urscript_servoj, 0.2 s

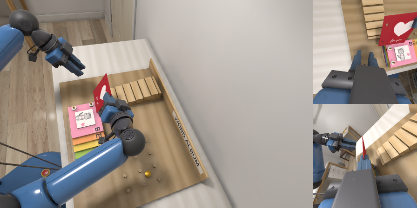R joints -15 15 82 71 -84 -45, 489 112 142, -11 95 -30, 83 -8 -55, 1. L joints 27 -14 133 25 -93 -40, 415 282 124, 54 -20 -82, -34 -94 0, 24. Torso joints 683. Base. Camera 444 -284 692, 30 49 -82, 93 -34 14
servoj([-0.2626, 0.2597, 1.4381, 1.2477, -1.4699, -0.7878]) # right
rq_move(253) # right
servoj([0.4734, -0.2499, 2.3285, 0.4319, -1.6318, -0.6984]) # left
rq_move(190) # left
set_torso([0.683])
set_base([0.000, 0.000, 0.0000])

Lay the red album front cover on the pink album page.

servoj([-0.2382, 0.2641, 1.4343, 1.2710, -1.5402, -0.5621]) # right
rq_move(255) # right
